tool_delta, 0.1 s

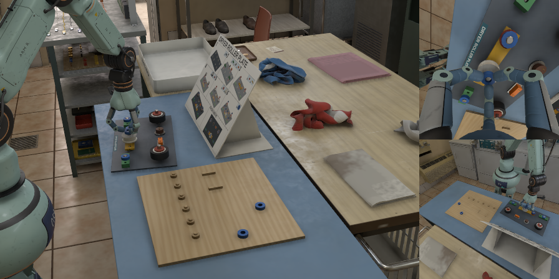R -295 770 1530, -1 100 0, 99 1 12, 20, tips 0 -19 132, 15 8 133, -16 9 132. Base. Camera 1685, -2 47 88, 100 4 0

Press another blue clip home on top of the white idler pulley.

R500500505500500500485t500506497i493497496m507495495 B500500500
